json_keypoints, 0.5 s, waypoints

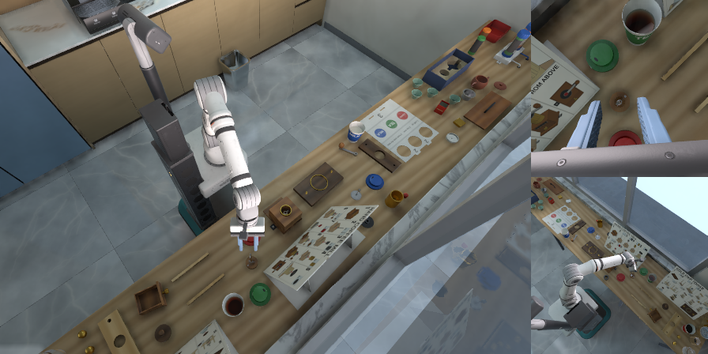R -161 -539 209, -27 -32 -91, -77 63 1, 40. Base. Camera -310 -801 1212, 32 38 -87, 77 -64 1
{"arm": {"points": [-128.5, -500.5, 318.3, -137.8, -558.2, 209.3, -184.1, -520.4, 209.6]}, "base": [0.0, 0.0, 0.000]}

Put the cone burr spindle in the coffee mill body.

{"arm": {"points": [-128.3, -502.6, 277.2, -137.4, -560.2, 168.1, -183.8, -522.5, 168.4]}}
